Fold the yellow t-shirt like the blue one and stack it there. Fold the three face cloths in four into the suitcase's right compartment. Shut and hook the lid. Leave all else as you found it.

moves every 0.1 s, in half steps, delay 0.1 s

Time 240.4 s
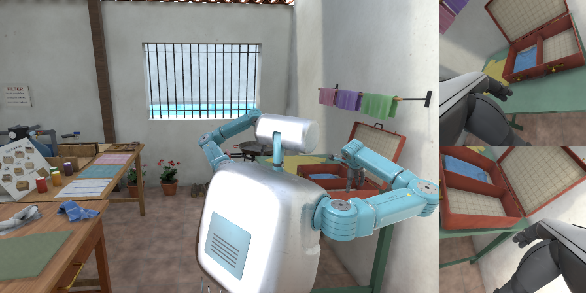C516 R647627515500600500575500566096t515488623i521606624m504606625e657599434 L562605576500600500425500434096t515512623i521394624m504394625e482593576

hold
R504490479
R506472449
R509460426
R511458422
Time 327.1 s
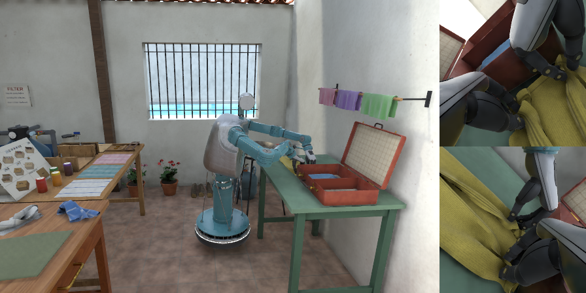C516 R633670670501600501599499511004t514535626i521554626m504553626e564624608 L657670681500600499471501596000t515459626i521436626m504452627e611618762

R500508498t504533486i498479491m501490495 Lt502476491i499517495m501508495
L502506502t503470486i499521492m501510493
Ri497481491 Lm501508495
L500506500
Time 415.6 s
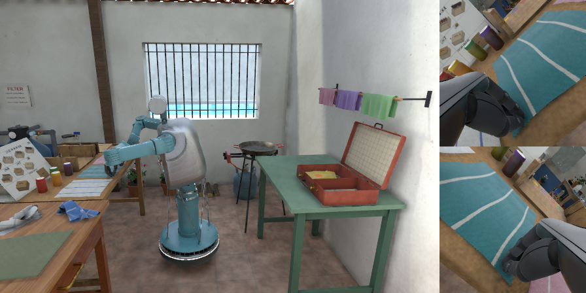C516 R310671709500600500400500493000t514545623i520551626m504548624e334602782 L313671658500600500600500507000t515458624i521448626m504451625e349615587

R474462499 L472462499
R474462499t504520491i498483492m501494497 L474464499
R474466499t502511495i499489496m500497499 L474464499
R472466499t500503498i499495498m499500500 L474466499
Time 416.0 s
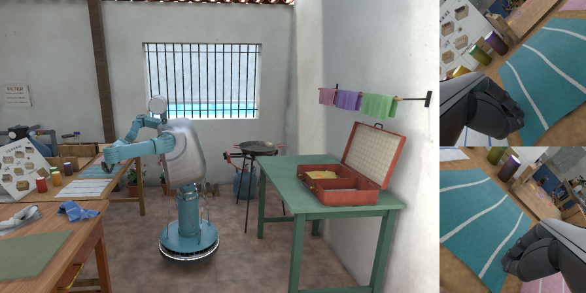C516 R306664709500600500400500492000t515546623i522551626m504548624e335599782 L308664658500600500600500507000t515459623i522449625m504451625e348612588

R474470499t499498499i498499499m499501500 L472470499
R474472499 L473474497
R474476499e502482498 L474476499t500498500
R476478499t500501500 L476478499
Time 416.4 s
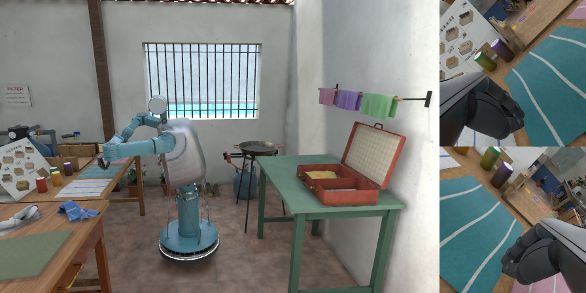C516 R300658709500600501400500492000t515542623i522552626m504549624e335596783 L303658658501600500600499507000t515459623i522449625m504451625e348608589

R484486500 L484486498
R494496499 L494496499
hold
Rm501500500
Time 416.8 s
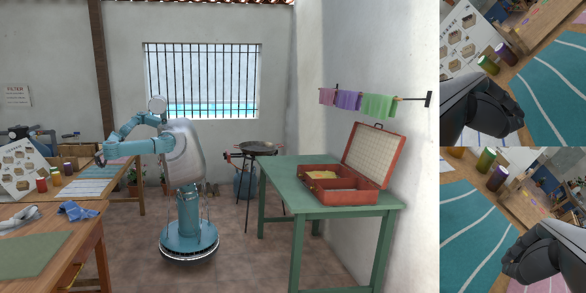C516 R297655709500600501400500492000t514542623i522552625m504549624e336594782 L299655658500600500600500507000t515459623i522449626m504451625e347607589

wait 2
R500502500
L500502502e500492500
hold
Lt500498499
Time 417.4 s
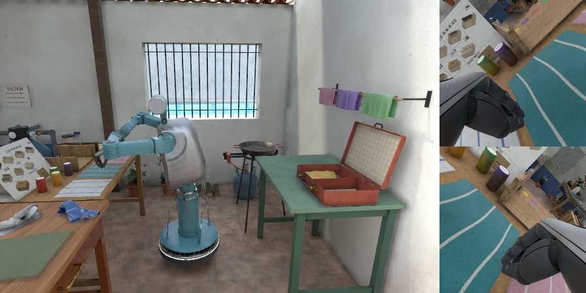C516 R297655709500600501400500492000t515542623i522552625m504549624e335594782 L299655658500600500600500507000t515459623i522449626m504451625e347606589

Ri500497499
hold
R504504500t500499500i500499500m500502501 L504504500t500501500i499500500m500498500
R510510499t500489502i501510502m500508501 L508510501t500510501i501489502m500489501
R512516499t500478501i501523502m500520502 L512516501t500521501i501480501m500479501
R512518501t500477501i500523500m500521501 L512518501t500522501i500480501m500477501
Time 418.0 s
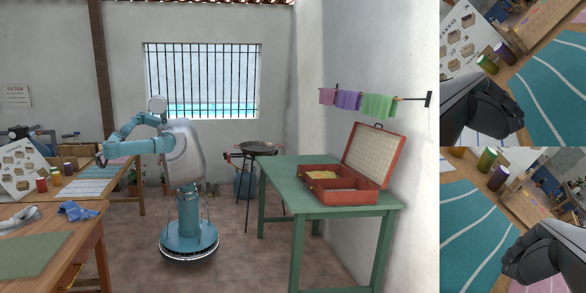C516 R297656709500600501400500492000t515539624i522554626m504552625e335594782 L300656658500600500600500507000t515461623i521446626m504447625e347606589

R514518500i499515498m500514499 L512518501t500515500i499485499m500486499
R514518498498502500500m500509499 L514516502t500506500i499492498m500492499
R514518498t500498500i499501499 L514516502
R512518499i499500500 L512518501
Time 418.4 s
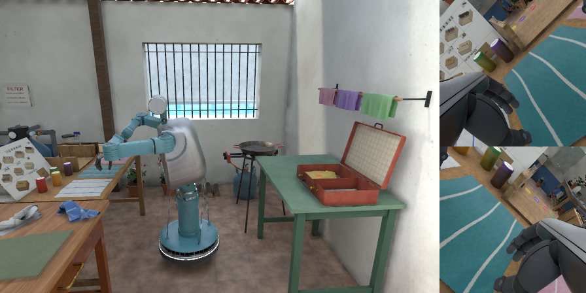C516 R300659708500600500400500493042t515517625i522576626m504573625e335596782 L303660658500600500600500507042t515482624i521425626m504426625e348609589

R512516499 L512518501
R512516499 L514518500
R514518500 L514516502
R514518500 L512516503
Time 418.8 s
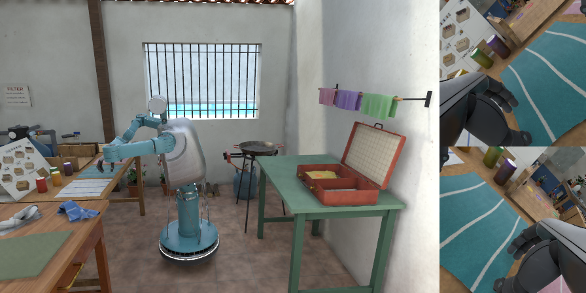C516 R303663708500600500400500493044t515517625i521576626m504576625e334598782 L306663658500600500600500507044t515482624i521423625m504424625e348611588

R510518499 L510518501
R506520499 L506520499
R502522500e498506496 L502522500
R502522500 L500522502
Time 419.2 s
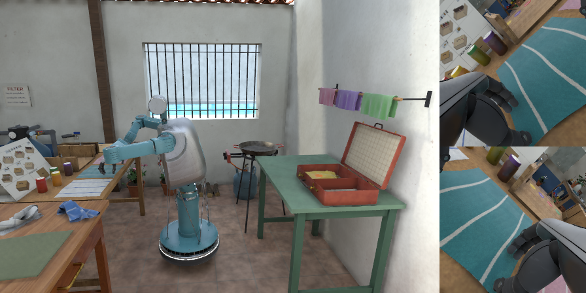C516 R305667708500600500400500493044t515517625i521576626m504576625e334601781 L308667658500600500600500507044t515482624i521423625m504424625e348613588

R500516500 L500516502
L500508500
hold
hold
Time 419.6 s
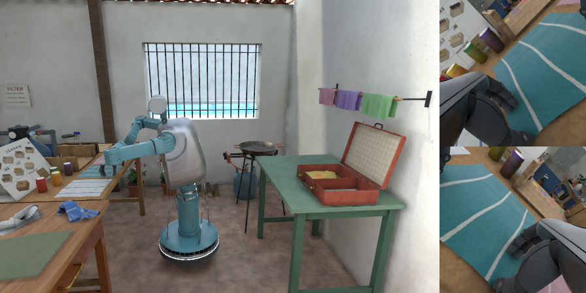C516 R305670708500600500400500493044t515517625i521576626m504576625e334602781 L308670659500600500600500507044t515482624i521423625m504424625e348615589

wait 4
R500502500
R500504500 L500502500
R500506500 L500506500
R500506500 L500508500
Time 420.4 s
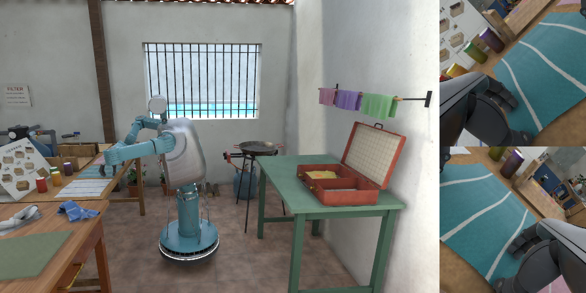C516 R305671708500600500400500493044t515517625i521576626m504576625e334602781 L308671659500600500600500507044t515482624i521423625m504424625e348615589

R500508500t501501500 L500508500
hold
hold
hold
R500506500
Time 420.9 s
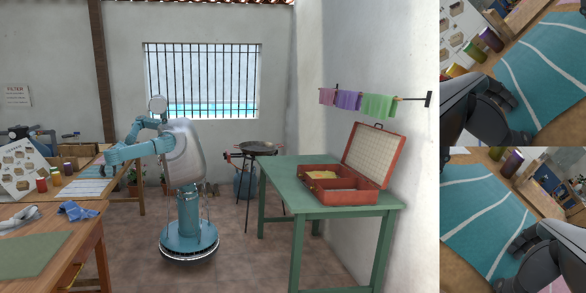C516 R305671708500600500400500493044t514517625i521576625m504576625e334602781 L308671659500600500600500507044t515483624i521424625m504424625e348616589

Lt501500500
Li500500501
Rm499501500
Rt502502500m500501500 Lt501500500
hold
Ri501501500
Rt501506500i500495500m500495500 Lt500495500i500506500m500505500
L500508500
Rm500495500 Lt500495500i500507499m500505500
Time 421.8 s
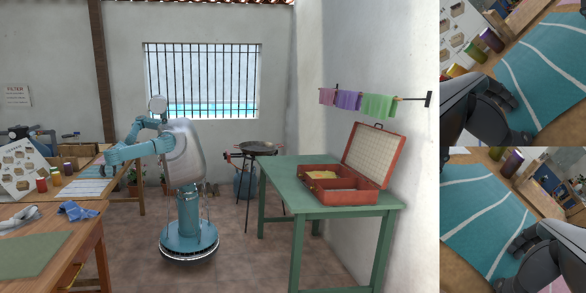C516 R305671708500600500400500493044t515517625i521576626m504576625e334602781 L308671659499600500600500507042t515482624i521425626m504425625e348616589

Rt501506500i500494500m500495500 L502510500t500495500i500508499m500505500
R500508500t501506500i500494500m500495500 Lm500505500
Rt501507500i500493500m500495500 Lt500496500i500505500m500505500
R500508500t501508499i500492499m500495500 Lt500495500i500504500m500505500
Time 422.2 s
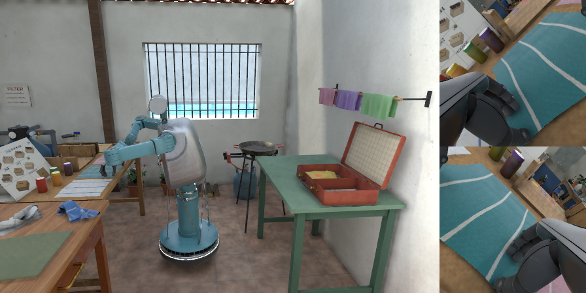C516 R305671708500600499400500493038t514518625i521572626m504568625e334602781 L308671659500600500600500507031t515478624i521433625m504432625e348616589

Rt501509499i500491499m500495500 L498508498i500504500m500505500
Rt501509499i500491499m500495500 Lt500494500i500505500m500505500
Ri500494500m500495500 Lt500492500i500506500m500505500
R496506500i500495500m500495500 L500508498t500491499i500507499m500505500
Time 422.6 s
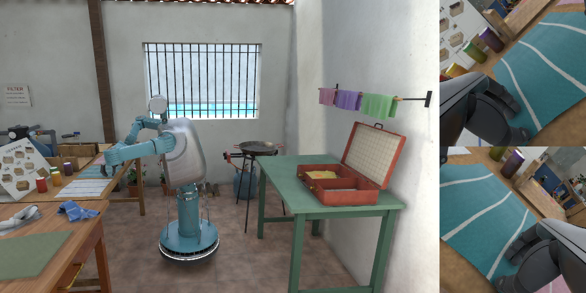C516 R306671708500600499400500493027t514521625i521564625m504562625e334602781 L308671659500600500600500507026t515478625i521435626m504438625e348616589

Rt501508500i500494500m500495500 Lt500490499i500508499m500505500
Rt501508500i500494500m500495500 Lt500490499i500507499m500505500
Rt501508500i500493500m500495500 Li500505500m500505500
Rt501510499i500493499m500495500 Lt500489499i500505500m500505500
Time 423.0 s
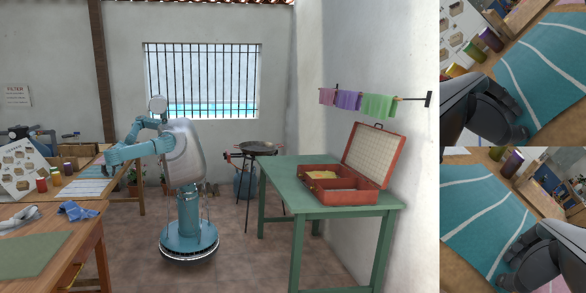C516 R305671708500600499400500493018t515524625i521558626m504556626e334602781 L308671659501600500600499507016t515474626i521443625m504444625e348616588

R498508500t501511499i500495499m500496500 L496508499t500489499i500505500
Rt501512499 Lt500488499i500504500
Rt501512499 Lt500486498
Rt501513498i500499500 L496508497t501485498
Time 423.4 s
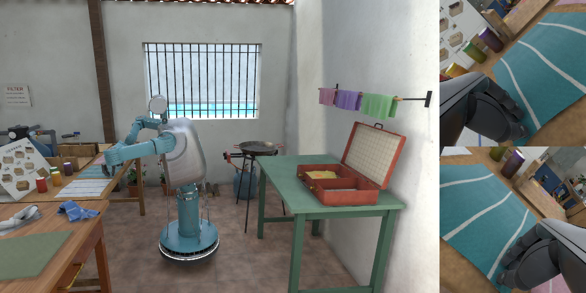C516 R306671708500600499400500493009t514527626i521551625m504551626e334602781 L309671659501600500600499507009t515472626i521448626m504449625e348615589

Rt501515498 L494508497t501483496i500504498m500502499
R494508503t501515497i500498499m500498499 Lt502476492i499511496m500506497
R494506503t503525492i499491496m500495497 L496506499t503470487i498515493m500508496
R494506503500500502500t504533487i498485493m500492496 Lt504472487i498516492m500507496
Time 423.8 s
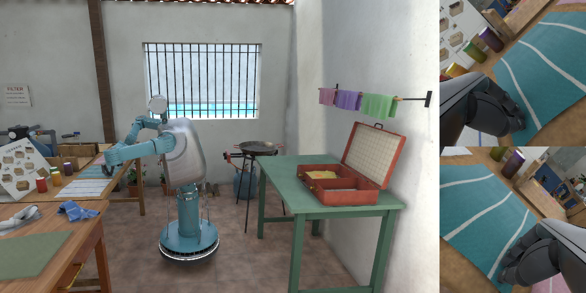C516 R306671708501600499400501493004t514531627i521550625m504550625e334602781 L308671659501600500600499507000t515460625i521451625m504451624e348616589

Rt504528487i498485493m500493496 L498506498t503477489i498513493m501505497
R498504500t503519492i498490495m501497498 Lt503487494i499507496m501502499
R498506500t502509496i498495498m501500500 L500506498t502495498i501503499m500499501
Rt502508497i499495498 L500508500t503487494i501509496m500502499
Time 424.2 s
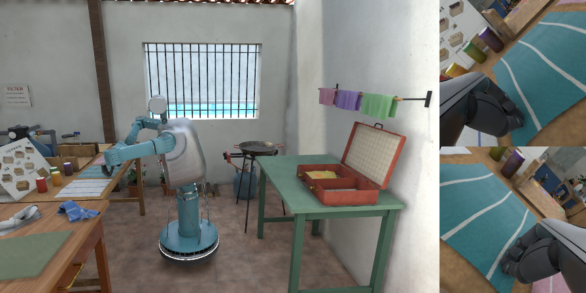C516 R305671708500600499400500493000t514543623i522548624m504547623e334603781 L308671659500600500600500507000t514458623i520451625m505452624e348616589

R500508500t503518492i499488495m500496498 L500508500t504477489i498515493m500506497
Rt504524489i498484492m500493496 Lt504476488i497515492
L500508500t504477489
Li498516493m501506497
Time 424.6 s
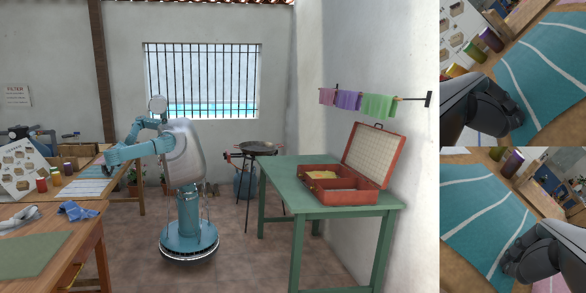C516 R305671708500600499400500493000t514543623i523547624m504547624e334603781 L308671659500600500600500507000t513456622i521452625m504452624e348616589

Rm502495497 L502510500t505478490i497515493
hold
Li498515492
hold
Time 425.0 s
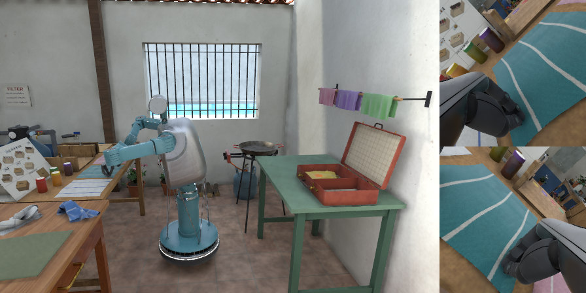C516 R306671707500600499400500493000t512543623i520548624m504548624e334603781 L308671659500600500600500507000t513455622i522453625m503452624e348616588

hold
hold
L500508500
hold
L502510500
hold
R498508502
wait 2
R498470502502500500500t505518492i500489495m500497498 L500470500t505483492i498511495m501503498
R499432506504502500500t503497500i501508501m500508501 L502436498t503503500i500492501m500488502
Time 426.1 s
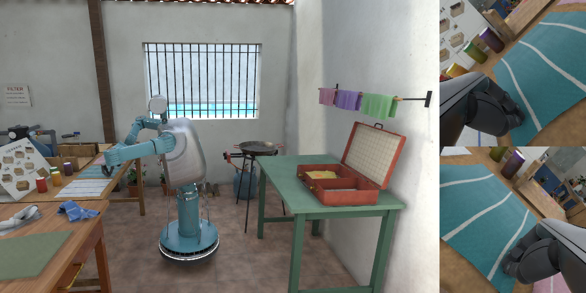C516 R306671708500600499400500493000t513543623i520548624m505548624e334603781 L308671659499600500600500507000t513455622i522452624m503452624e348616589

R506416519504514503500t502475502i501525502m499527503 L507424489500498500500t502527503i501470503m499471502
R513424539505528505500t502467502i501535501m500530502e513456510 L515442478t502531503i501471501m499471502
R514432547505534507500t501472501i499523500m500520500e515456510 L517452472t501529501i499480499m501482499e515468474
R514432549507536507500i499514499m500513499e513460508 L516454470i499488498m501488499
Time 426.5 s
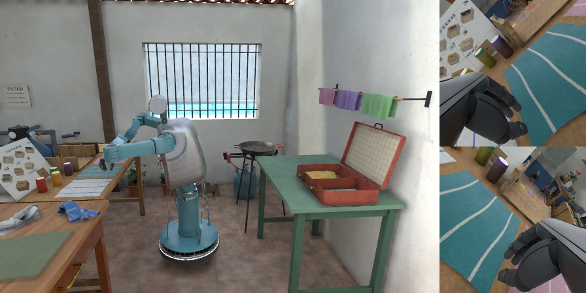C516 R307656712498600502400498503032t515524625i522571627m504571627e336595783 L309658656500600500600500508032t515475625i522428627m503427627e349610586

R514430551507536507500i499505499e515462508 L519452472m501493499
R514432551507536507500e515460506 L519454472
R514432549507536507500e519456506 L517452472
R514432549507536507500e525444503 L517454472
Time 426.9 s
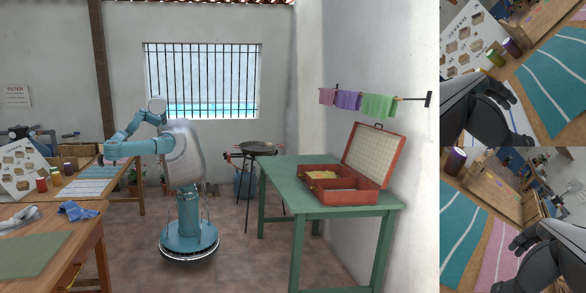C516 R309642723493600507404492528059t515510624i521584625m504584626e339587785 L313648650500600500600500508059t515490624i521416625m504416625e353604580

R512432551507536507500e534430502 L519454472
R512434549507536507500e540428501 L517456472
R514430549507538507500e540436501 L517452472
R514430549507536507500e534454502 L519454472
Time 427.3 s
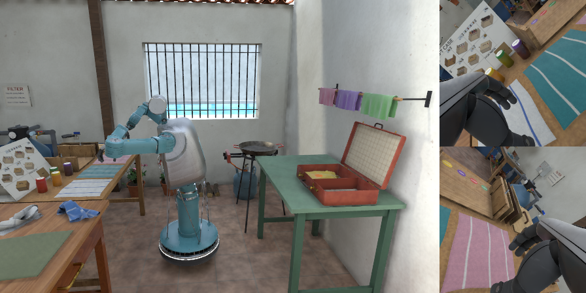C516 R312627733490599513415485551059t515510624i521584625m504584626e346574786 L316638644500600500600500508059t515490624i521416625m504416625e358598574

R512432549507536507500e533462504 L517454472
R512432551507536507500e542454501 L517454472
R514432551507536507500e556440497 L519452472
R514434547507534507500e559438491 L519452472
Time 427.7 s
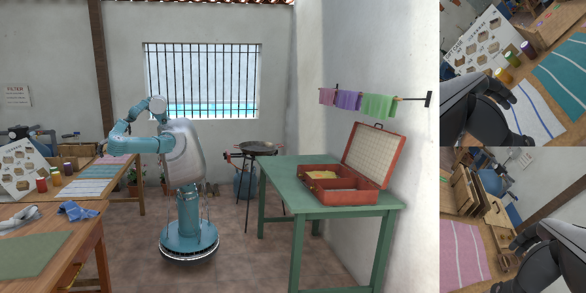C516 R315613744490597520433478571059t515510624i521584625m504584626e355564787 L320628638500600500600500508059t515490624i521416625m504416625e364594570

R508456531505524505500e541458491 L517452472
R501484512e517484494 L515458474
R498498502 L510474483
L503490494
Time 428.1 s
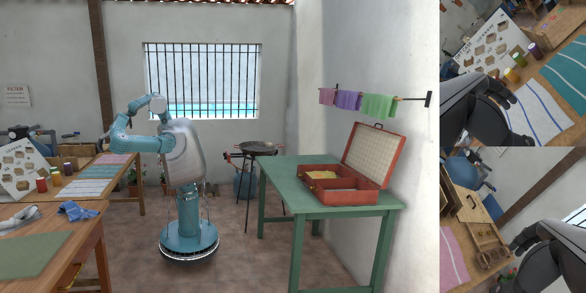C516 R318603751490596525446474580059t515510624i521584625m504584626e363555785 L324618632500600500600500508059t515490624i521416625m504416625e369590566

hold
hold
hold
hold
hold
